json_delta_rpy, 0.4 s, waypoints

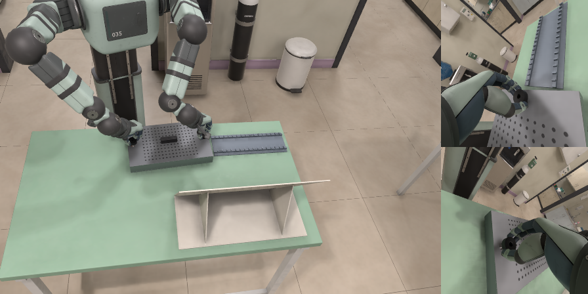R 384 -97 72, -1 0 -100, -50 87 1, 22, tips 12 21 105, 20 55 106, 5 56 105, -8 36 47. L 450 151 60, 1 2 -100, 51 -86 -1, 23, tips 13 -21 104, 20 -56 105, 6 -56 105, -8 -36 47. Base. Camera 1203 -308 1048, -52 38 -77, 48 87 11

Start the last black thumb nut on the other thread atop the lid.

{"right": {"position": {"x": -0.1, "y": -0.4, "z": -11.0}, "rotation": {"roll": -0.3, "pitch": 0.5, "yaw": 0.0}, "grip": 0.09, "thumb": {"thumb_x": 1.9, "thumb_y": 16.9, "thumb_z": -4.9}, "index": {"index_x": -1.8, "index_y": -10.3, "index_z": -2.3}, "middle": {"middle_x": 0.0, "middle_y": -6.1, "middle_z": -2.1}, "ring": {"ring_x": 0.0, "ring_y": 0.0, "ring_z": -0.1}}, "left": {"position": {"x": -0.3, "y": 0.3, "z": -0.7}, "grip": 0.10, "thumb": {"thumb_x": 1.5, "thumb_y": -18.1, "thumb_z": -5.1}, "index": {"index_x": -1.5, "index_y": 9.0, "index_z": -2.4}, "middle": {"middle_x": -0.2, "middle_y": 7.1, "middle_z": -2.3}, "ring": {"ring_x": 0.0, "ring_y": 0.4, "ring_z": 0.7}}, "base": {"forward": 0.0, "left": 0.2, "turn_left": 0.0}}
